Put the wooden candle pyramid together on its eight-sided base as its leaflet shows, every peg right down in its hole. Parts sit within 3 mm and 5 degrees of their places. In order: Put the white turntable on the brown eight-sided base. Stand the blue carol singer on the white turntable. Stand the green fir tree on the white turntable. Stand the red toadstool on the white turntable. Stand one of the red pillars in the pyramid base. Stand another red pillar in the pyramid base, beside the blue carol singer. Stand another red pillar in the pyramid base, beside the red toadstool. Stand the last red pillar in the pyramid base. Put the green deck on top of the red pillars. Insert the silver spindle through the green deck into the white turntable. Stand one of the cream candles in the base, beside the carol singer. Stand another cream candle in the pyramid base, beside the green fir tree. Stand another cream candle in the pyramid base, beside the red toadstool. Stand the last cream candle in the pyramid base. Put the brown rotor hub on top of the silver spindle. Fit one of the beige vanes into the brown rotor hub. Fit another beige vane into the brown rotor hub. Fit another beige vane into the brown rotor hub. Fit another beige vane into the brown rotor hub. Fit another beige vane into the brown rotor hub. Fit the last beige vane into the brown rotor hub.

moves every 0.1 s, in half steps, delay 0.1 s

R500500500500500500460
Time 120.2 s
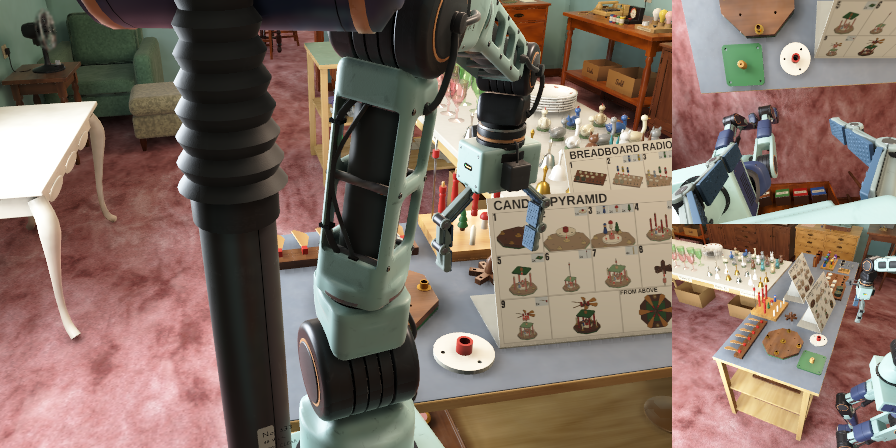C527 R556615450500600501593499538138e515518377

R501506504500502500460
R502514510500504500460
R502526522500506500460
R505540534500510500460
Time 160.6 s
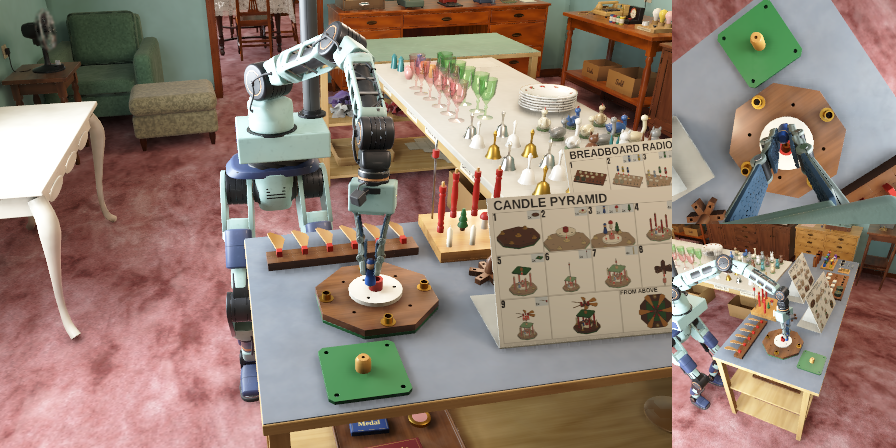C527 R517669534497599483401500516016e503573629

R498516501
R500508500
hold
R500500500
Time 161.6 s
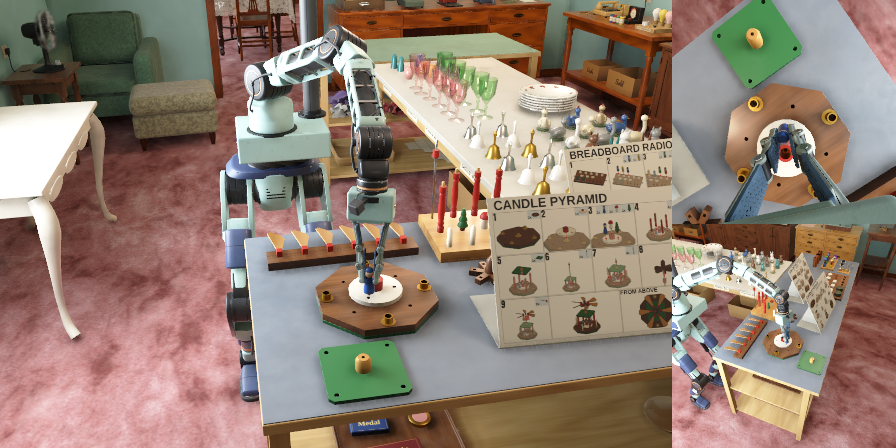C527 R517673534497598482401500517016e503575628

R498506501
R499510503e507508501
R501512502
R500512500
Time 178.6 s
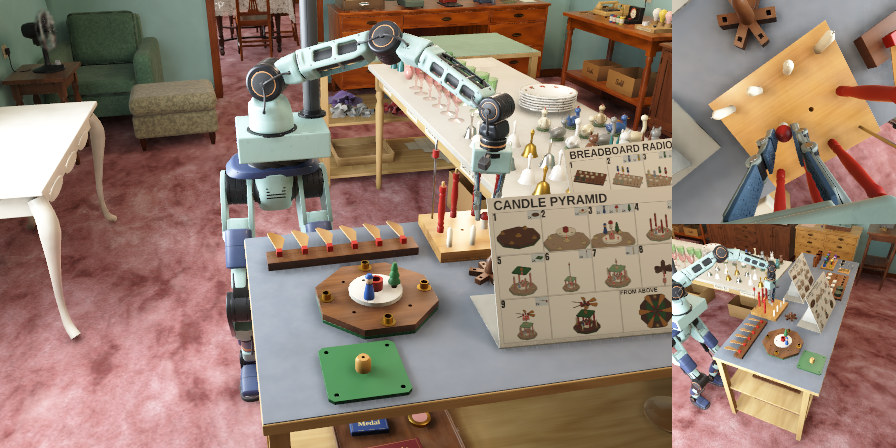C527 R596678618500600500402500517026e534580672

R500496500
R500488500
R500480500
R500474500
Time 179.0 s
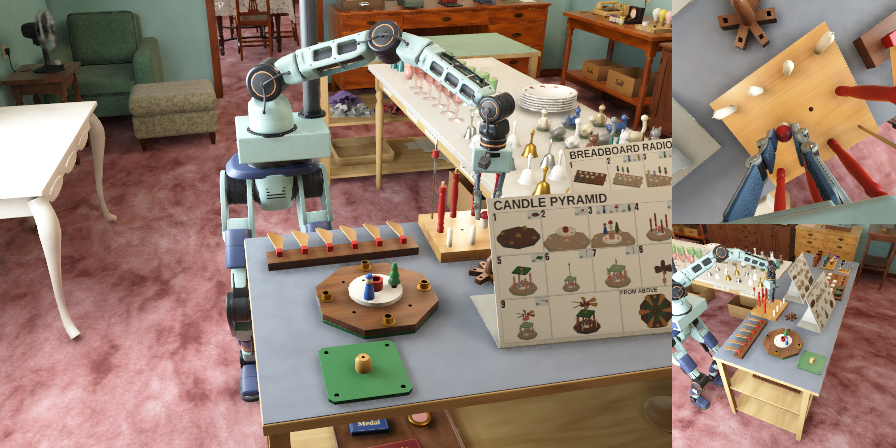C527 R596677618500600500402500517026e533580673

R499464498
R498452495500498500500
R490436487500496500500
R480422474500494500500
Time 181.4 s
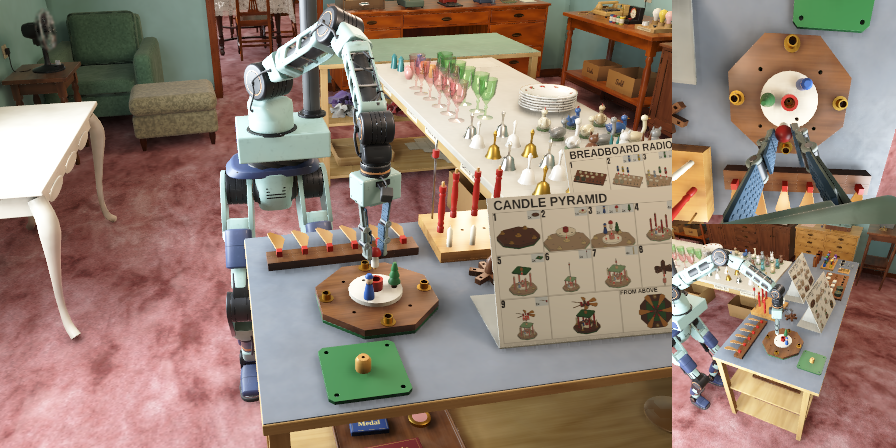C527 R519669553500600500413501451026e501565632

R486512493e499508494
R495504498500498500500
R498500501
R500500500
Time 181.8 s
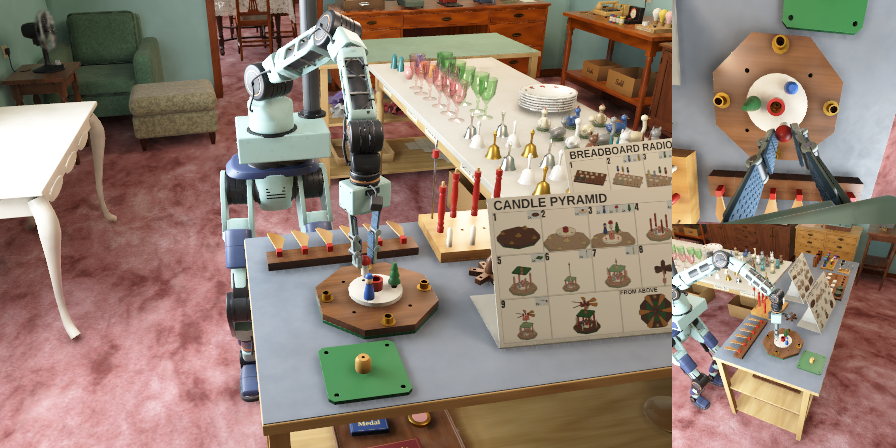C527 R515672551500600500414500450026e500567631

hold
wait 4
R500502500
R497506499499500503500
R496510500
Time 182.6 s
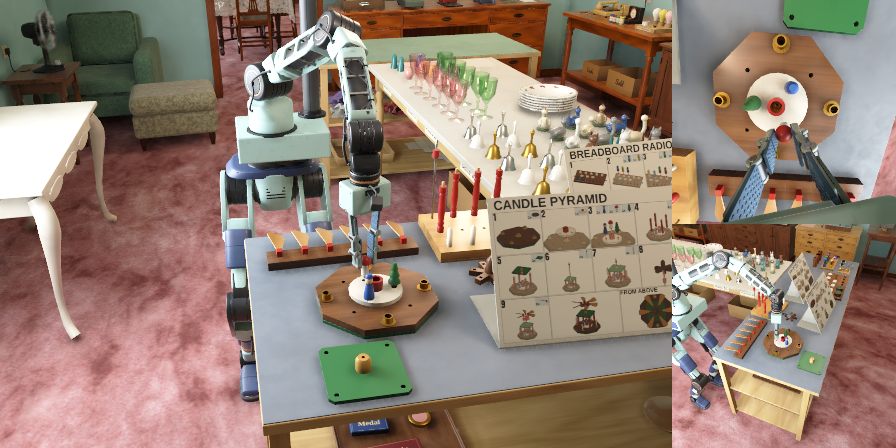C527 R514672551500600500414500450026e500567630

R498510501
R500510500
R500512500
R500512500
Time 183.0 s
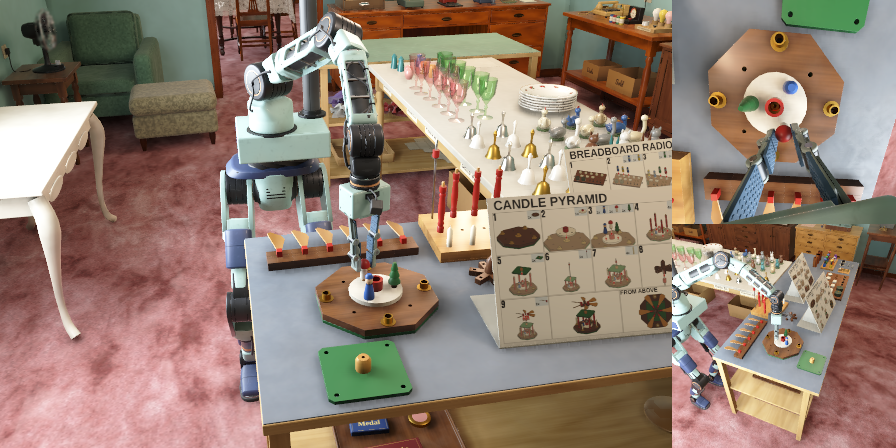C527 R514674551499600499414499450026e501568630

R500510500
R501506502500504500500
R503502503500506500500
R503500501500504500500
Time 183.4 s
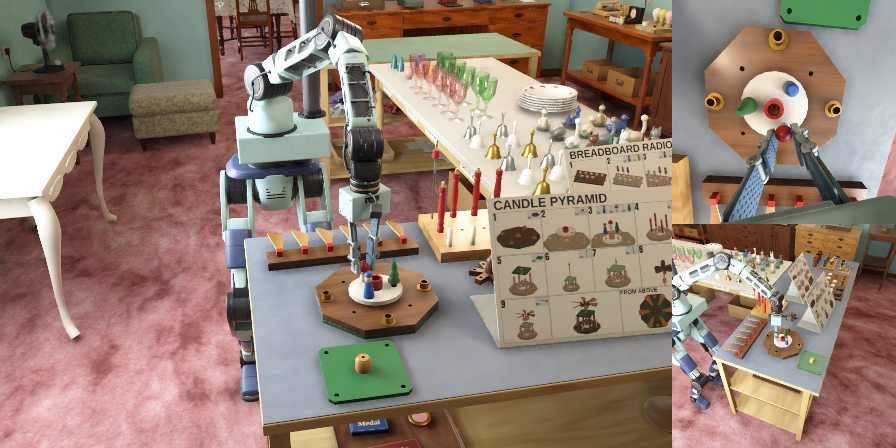C527 R514677551499600499413499451026e501569630

hold
R500502500
hold
hold
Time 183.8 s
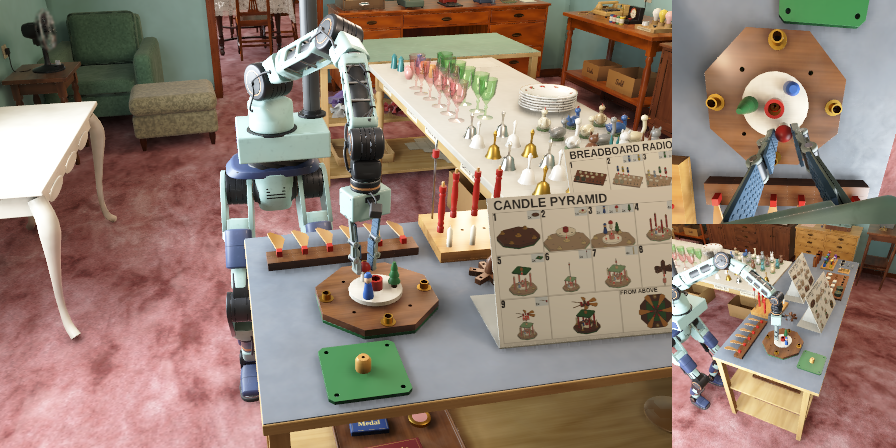C527 R514676552499600499412499452026e501569630

R500502500500500500516
hold
hold
hold
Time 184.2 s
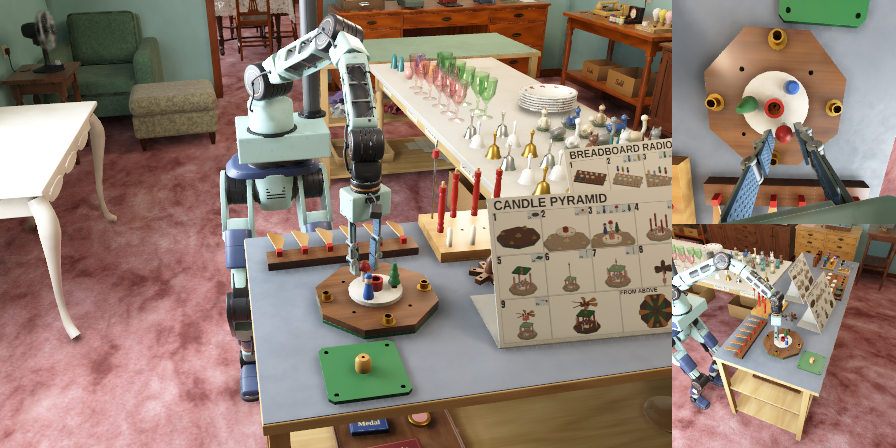C527 R514677552499600499412499452042e501569630

R500498500
R500492500
R500484500
R500474500
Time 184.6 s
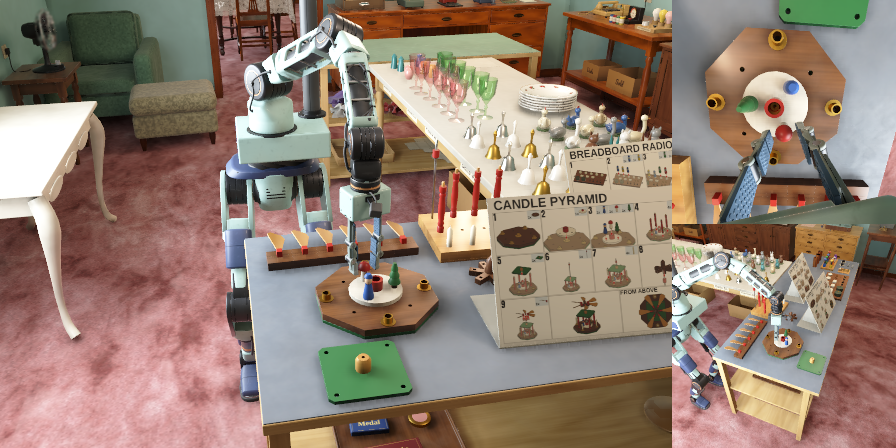C527 R514676552499600499412499452042e501569630

R502466499
R514458507
R530454519500498500492
R552456534500494500500
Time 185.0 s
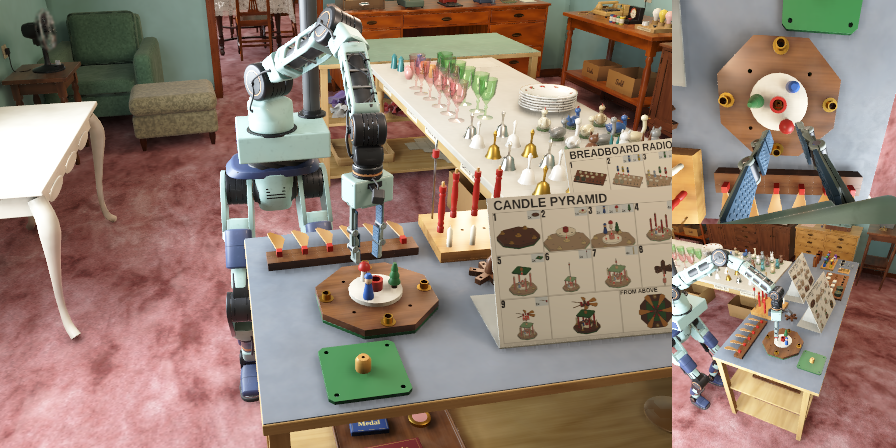C527 R517667553499600499412499452042e501565632

R572464545501492502500
R584472551503490501500e533490540
R590474555502488499500e534492542
R590478556500488500500
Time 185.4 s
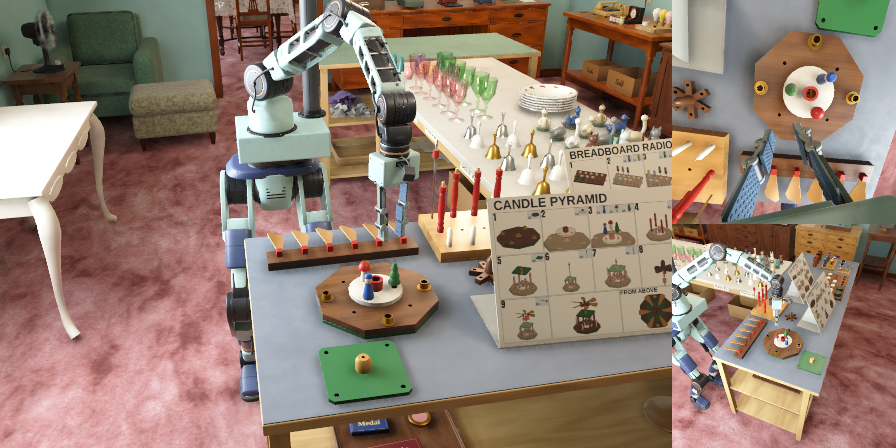C527 R532660563499600499416499446034e506560640

R590480556500488500500
R589482557502486499500
R587482558502486499500
R587482562500486500500
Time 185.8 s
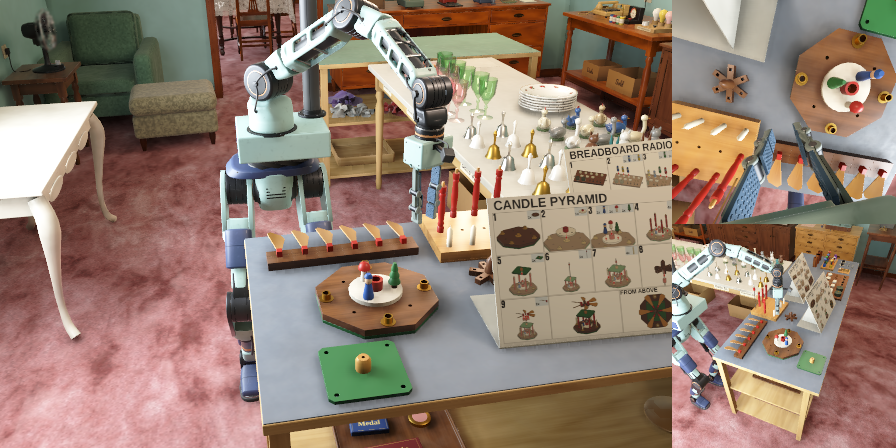C527 R552655576499600500422499438034e512559648

R584482566500484500500
R582480571502484499500
R575480570502484499500e522504536
R572482575502484499500e522504540
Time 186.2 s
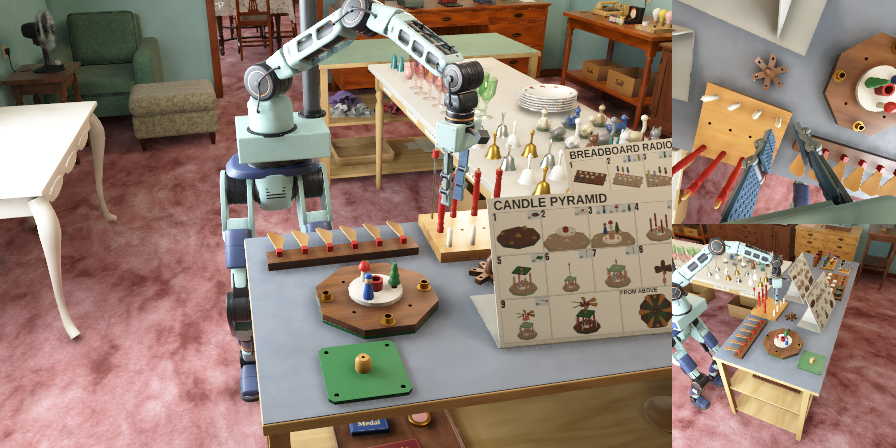C527 R570651590499600500429499429034e517560656

R572482580499484498500
R567480582499486498500
R565480583502486499500
R563482584502486499500
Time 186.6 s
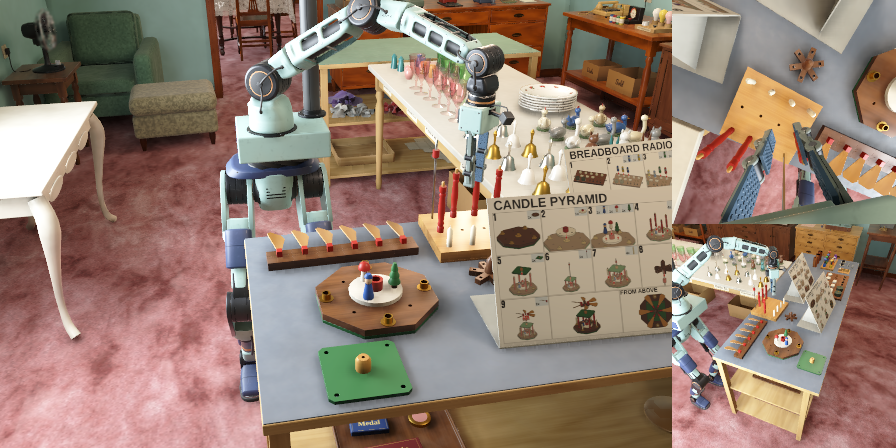C527 R586646608500600499438499422034e521560665

R564484585500486500500
R562484586500488500500
R562488586502490499500
R555498574502492499500
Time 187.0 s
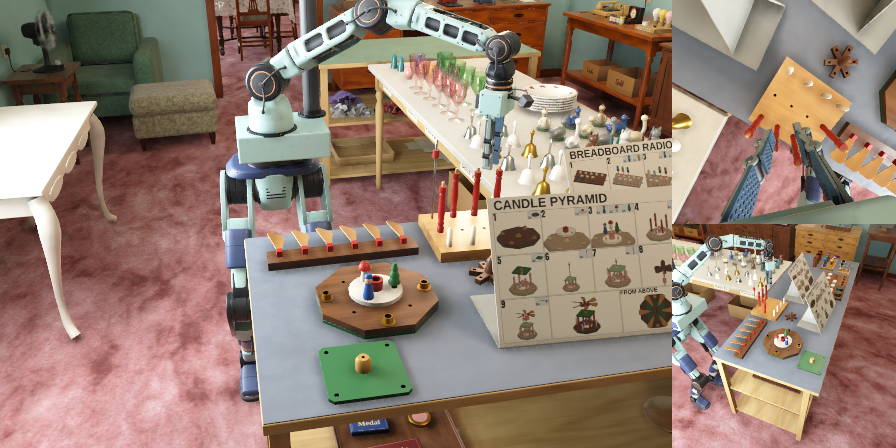C527 R600643627500600499446499416034e525562673

R545510563500492500500
R532518543
R517520523502498499500
R506516508
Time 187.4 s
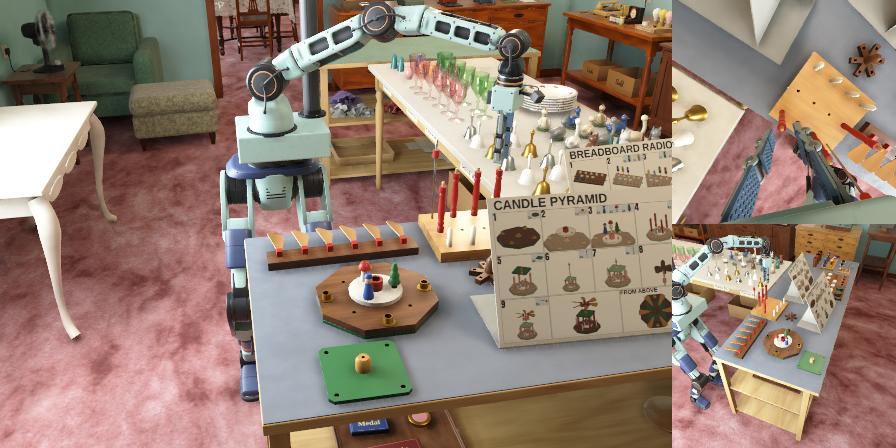C527 R608645639499600499450499414034e529568677

R503510503
hold
hold
hold
hold
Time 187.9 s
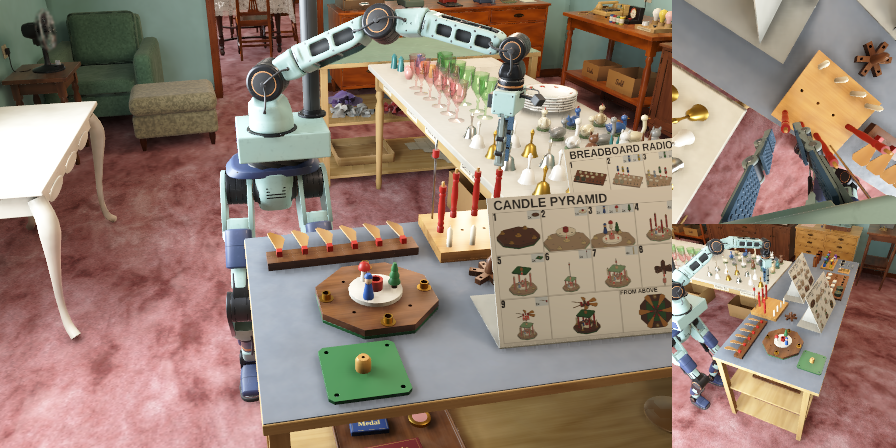C527 R609647640500600500450500413034e530569677

hold
R496504500
R493512499499500498500
R495524498
R497536499e507510510
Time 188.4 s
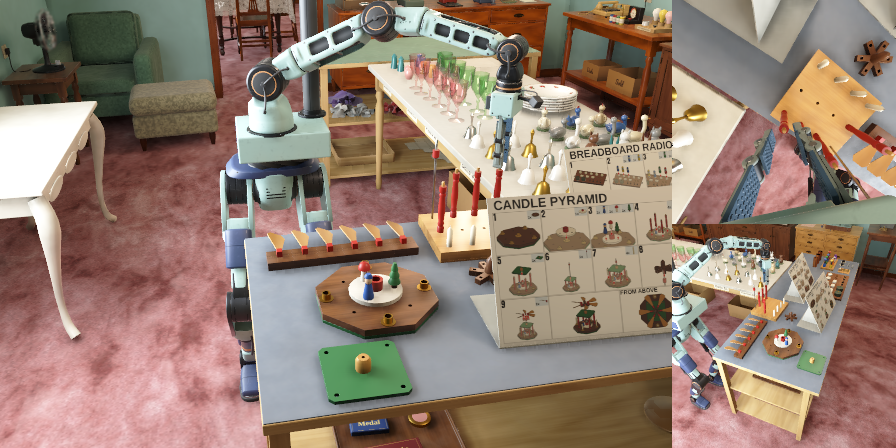C527 R608648640500600500450500413034e529567678

R500544500
R501542502
R500528500
R500516500
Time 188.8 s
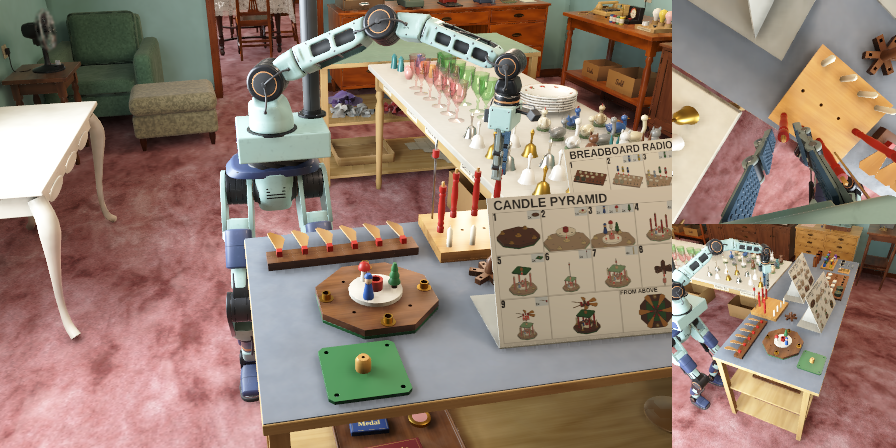C527 R608658640500600500450500413034e531570679

R500506500
R500502500500500500475
R500500500
hold
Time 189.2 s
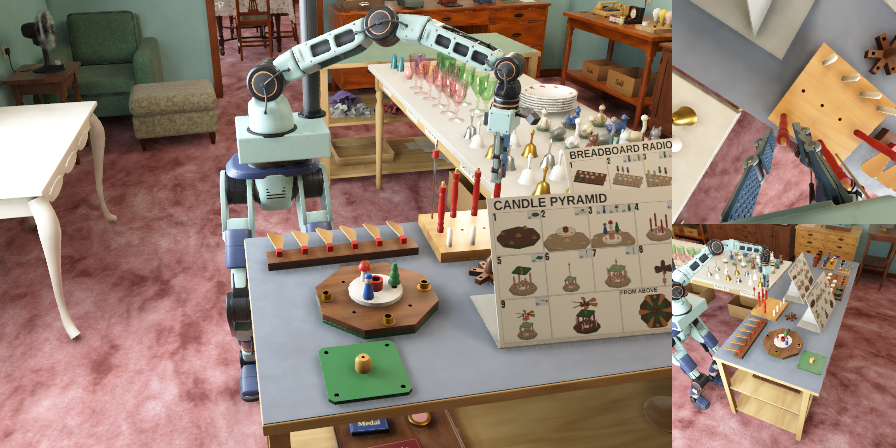C527 R608659640501600500450500413029e531571679

hold
hold
hold
hold
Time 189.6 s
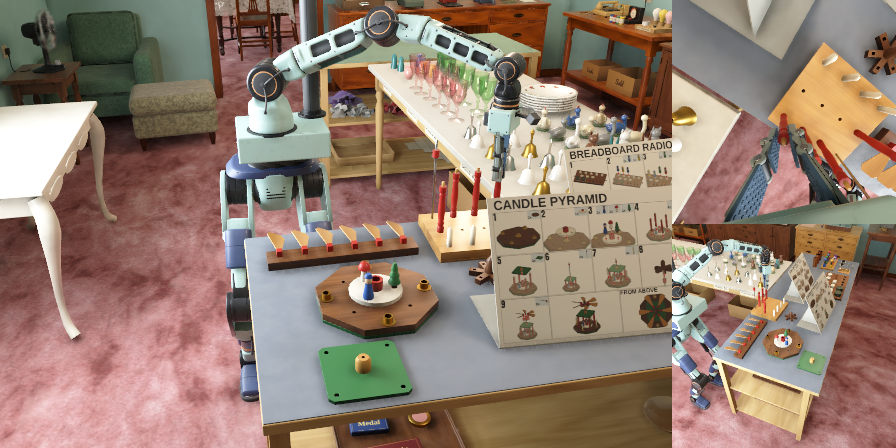C527 R608659640501600500450500413016e531571679

R500494500
R500486500
R500478500
R499470498
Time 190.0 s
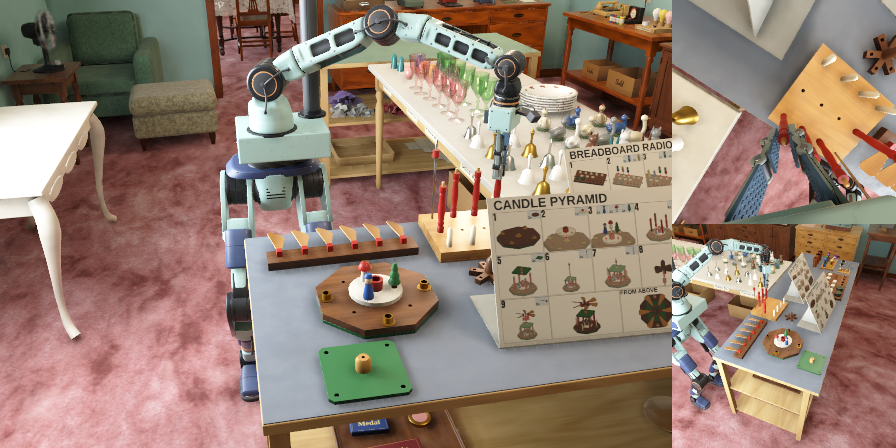C527 R608658640501600500450500413016e531570679

R495460493
R485452485
R467448464500504500500
R447450445501506502500
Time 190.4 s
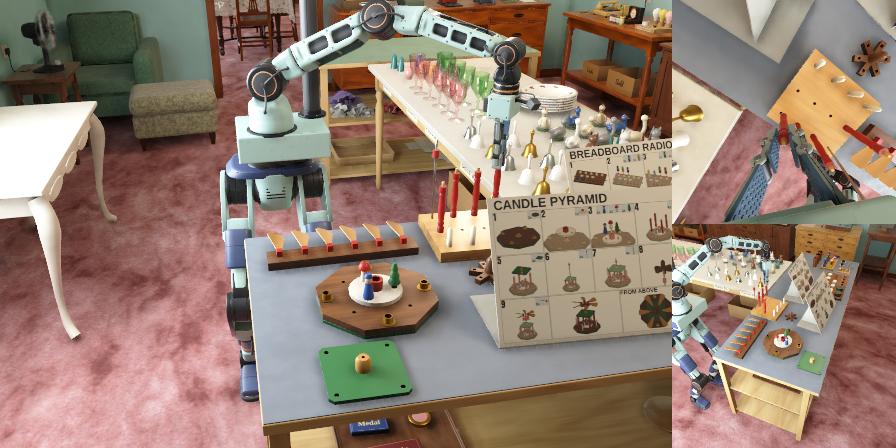C527 R605648637501600500450500414016e529566678

R433460431501508502500
R427472423500508500500
R423480420500510500500
R423484420501510502500e474474476
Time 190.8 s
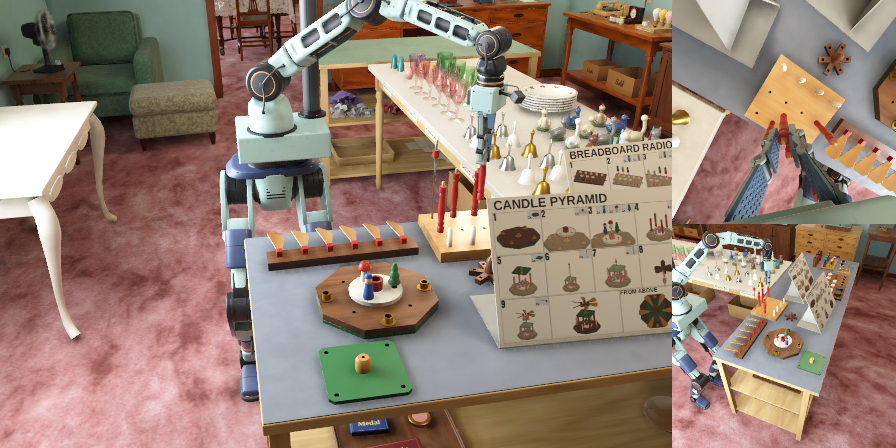C527 R591640622501600500444501417016e521556674

R422486418499510503500e476480476
R422486418499512503500e474482470
R422486418500512500500e474486466
R425486419500512500500
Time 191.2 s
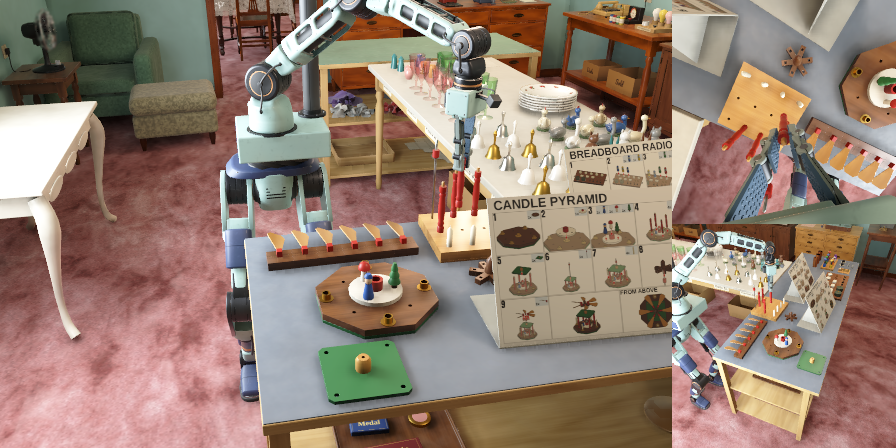C527 R573637603500600500437500422016e515551667

R425486419501512502500
R422484418499512503500
R422488418498512501500
R422492418498512501500
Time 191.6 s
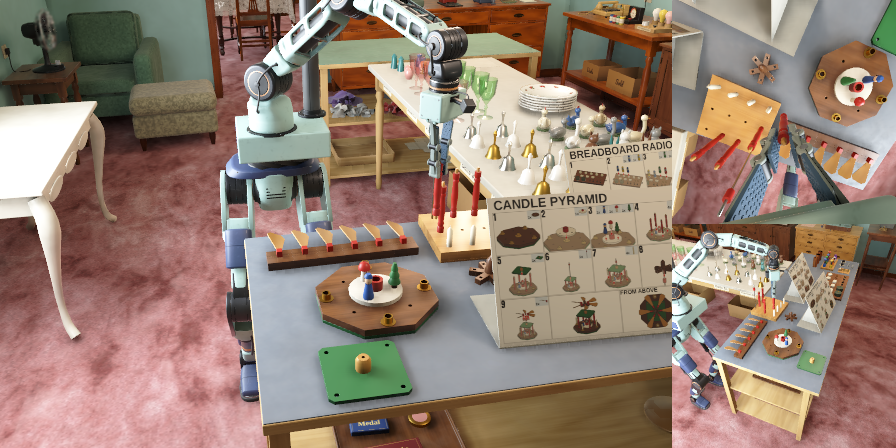C527 R556634585500600500431500428016e510549659

R425502419500510500500
R427518423500508500500
R435548432500508500500
R450570446497506499500e499530463
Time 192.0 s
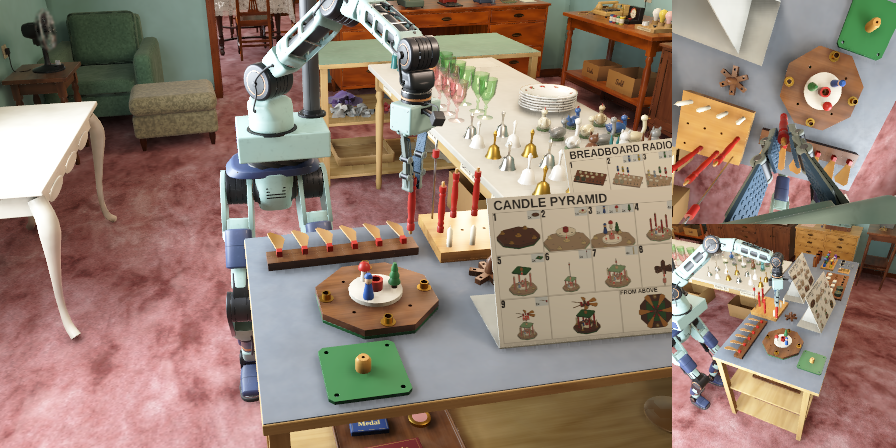C527 R540636568500600501425500433016e504552648

R467578464498504501500e507532475
R480572480e507528482
R492556492e507518490
R497536499e505510496
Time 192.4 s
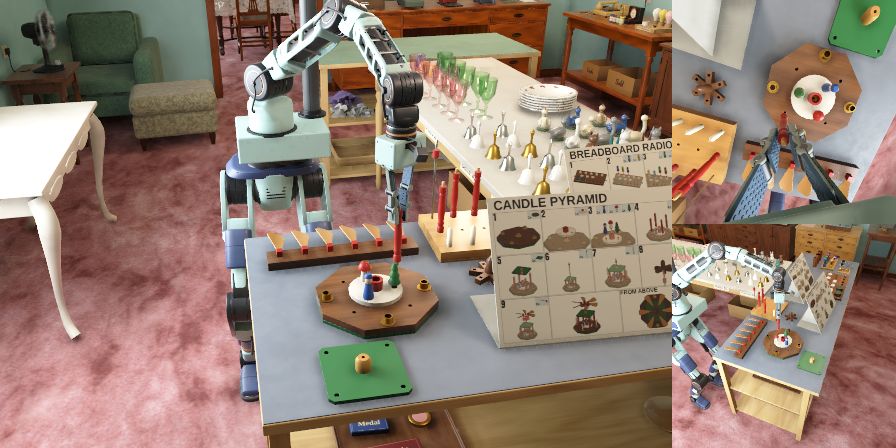C527 R533652561500600500424500435016e504559641

R500516500e504504498
R500508500
hold
hold
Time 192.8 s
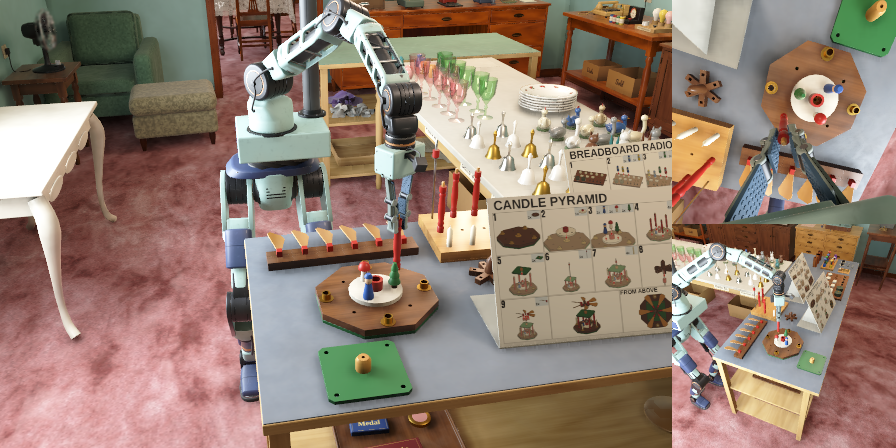C527 R533656561500600500424500435016e505560640

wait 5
R498502501
R496506502499500498500
R496510502
R498510501
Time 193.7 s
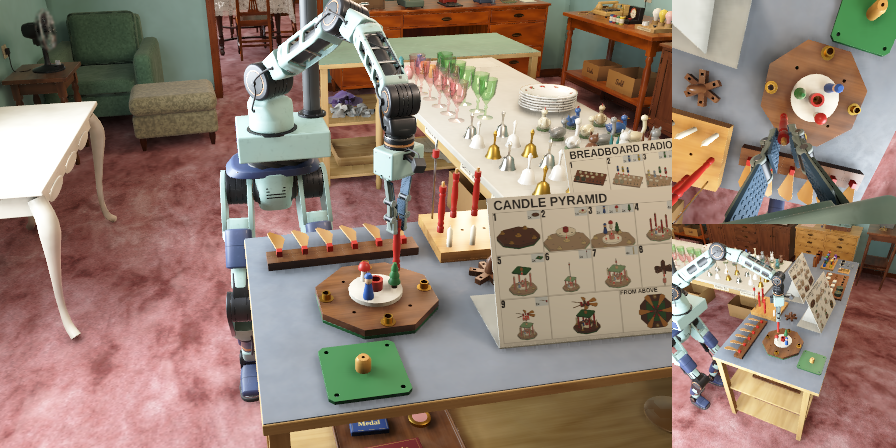C527 R533657561501600500424500435016e505560640

R498512501
R500512500
R500510500
R500510500
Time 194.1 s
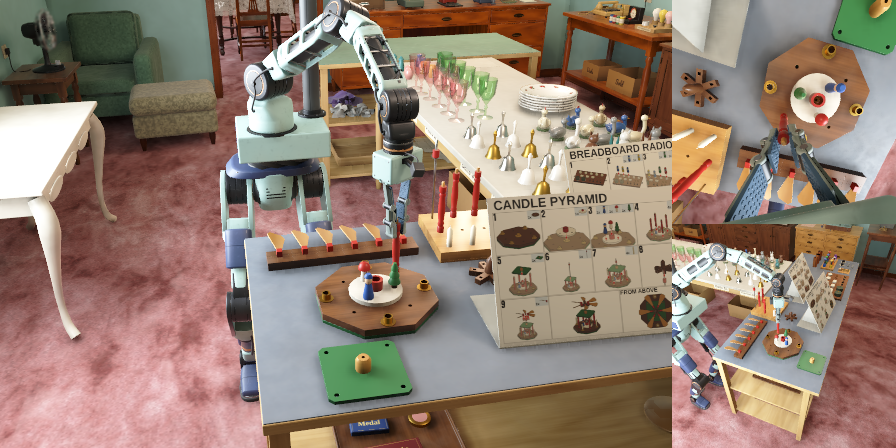C527 R533659561501600500424500435016e505560640

R500512500
R500508500
hold
R500504500
hold
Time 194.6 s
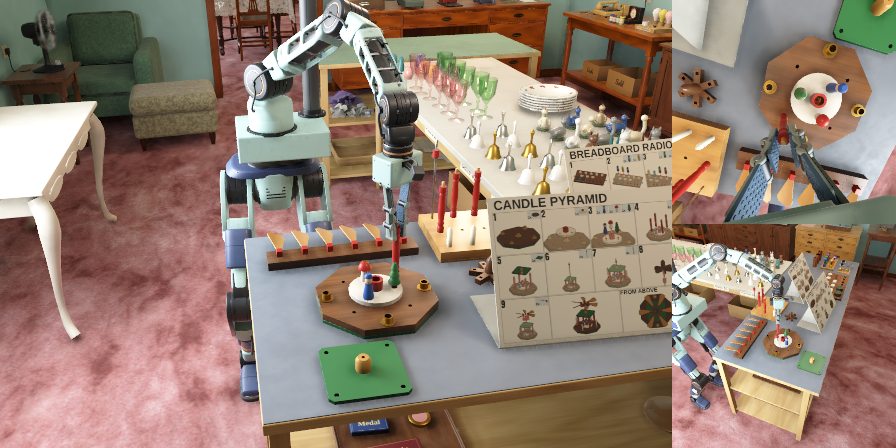C527 R532661561501600500424500435016e505561639

hold
R500500500
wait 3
R500500500500500500518
hold
hold
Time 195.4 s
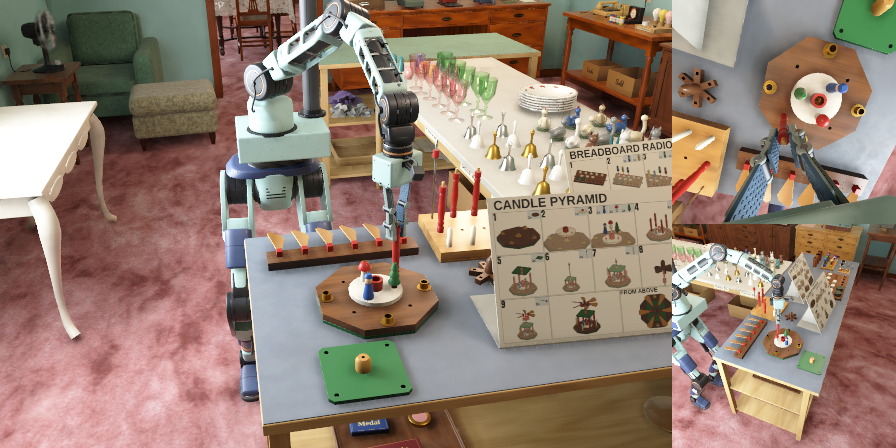C527 R532661561501600500424500435018e505561639

hold
R500496500
R500484500
R503466501
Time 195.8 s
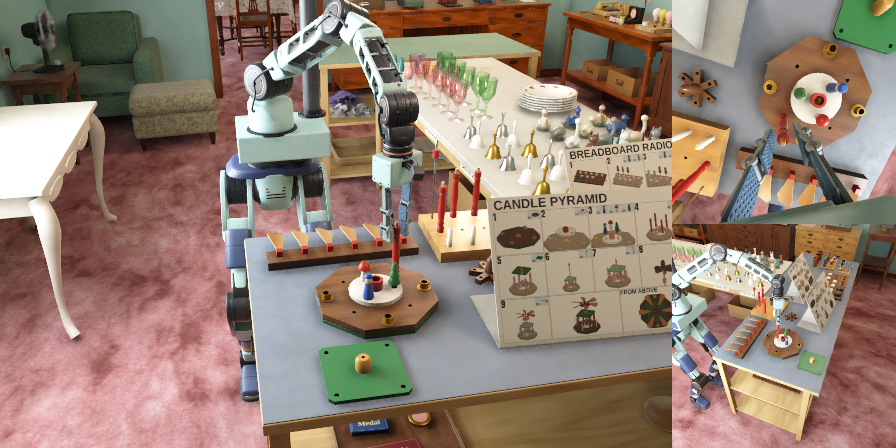C527 R532660561501600500424500435034e505561639

R503448501
R506438508498506501500
R522434525498520501500
R541442549497536499500
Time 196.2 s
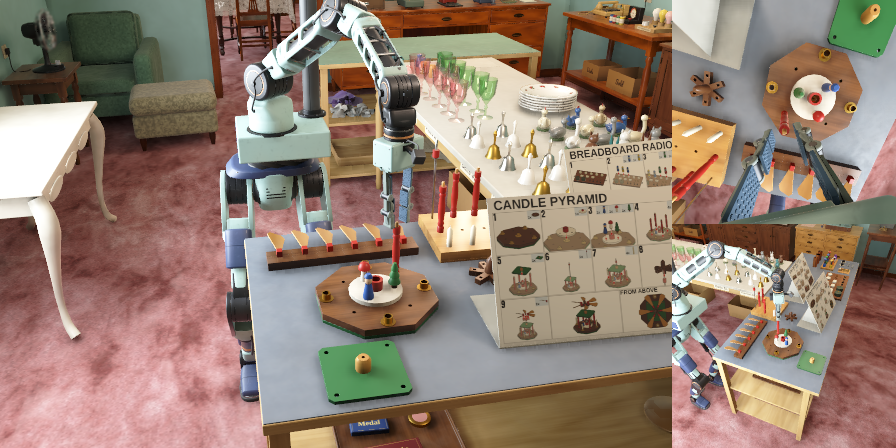C527 R533650562501600499423500437034e504556642

R554462564497550497500
R559480570495558498500
R560490572496562500500e536488572
R559494570496564500500e538498571
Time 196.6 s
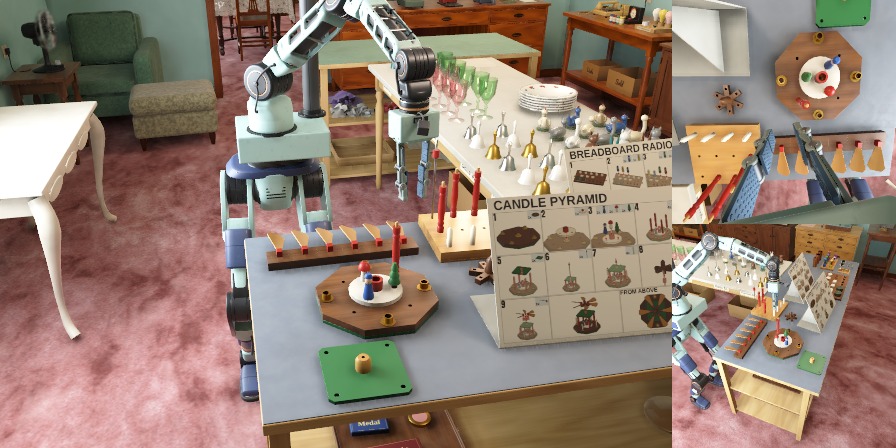C527 R544641575502600495406500467034e507549655

R559496566494564501500
R559500564494564501500
R562502567494564501500
R566502569495562502500
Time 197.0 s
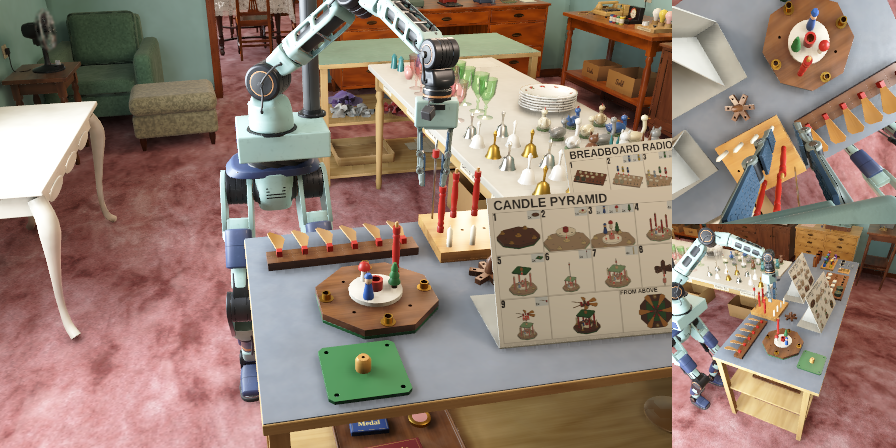C527 R557640590499600491401500516034e515550670

R569502572495560502500
R568506575496560502500
R565506578497556503500
R561504584497548503500
